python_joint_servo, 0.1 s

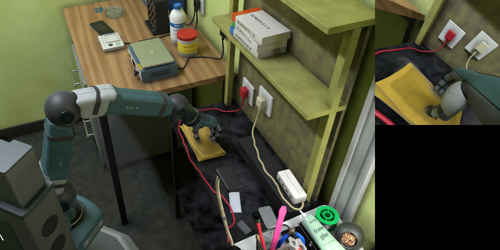R joints 41 9 105 29 6, 484 -340 690, 5 5 -100, 70 -72 0, 36, tips 15 21 124, 21 73 125, 4 72 125. Torso joints 195. Camera -496 -725 1672, 68 32 -66, 41 -91 -2
arm.servo_j([0.710, 0.154, 1.838, 0.501, 0.110])
arm.gripper.move(0.036)
arm.move_thumb(0.015, 0.021, 0.124)
arm.move_index(0.021, 0.073, 0.125)
arm.move_middle(0.004, 0.072, 0.125)
torso.move(0.195)

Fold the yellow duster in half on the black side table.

arm.gripper.move(0.039)
arm.move_thumb(0.015, 0.018, 0.124)
arm.move_index(0.021, 0.075, 0.125)
arm.move_middle(0.004, 0.076, 0.125)
